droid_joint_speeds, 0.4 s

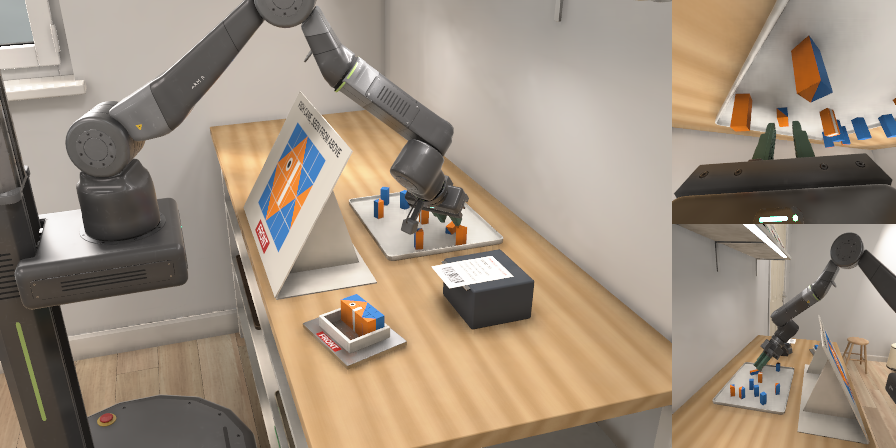R joints 18 61 66 59 43 -100, 714 -110 40, 52 44 -73, -65 76 0, 23. Torso joints 478. Base. Camera 163 -1298 650, 23 87 -43, 96 -27 -3

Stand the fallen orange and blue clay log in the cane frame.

[0.01, 0.07, -0.02, 0.05, -0.02, -0.07, 0.79, 0.000, 0.000, 0.000, 0.000]
